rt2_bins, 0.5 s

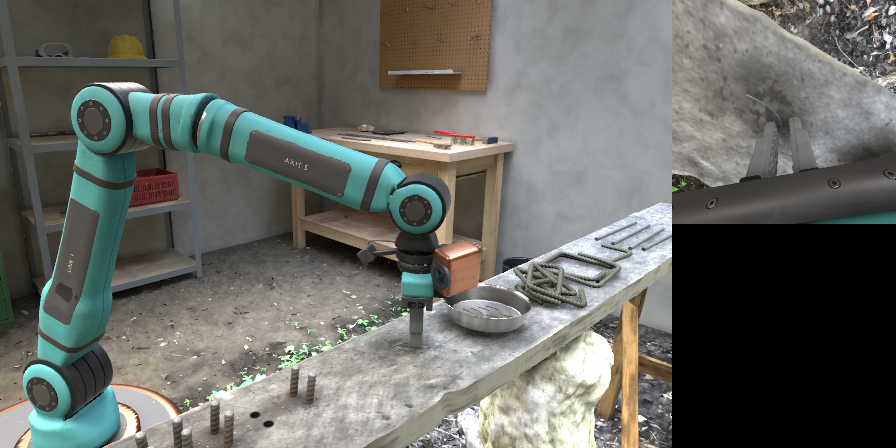R 790 -183 12, 0 0 -100, 10 100 0, 14. Camera 716 -947 419, -7 96 -27, 100 7 -1

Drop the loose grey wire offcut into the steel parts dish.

0 129 127 128 128 128 128 246
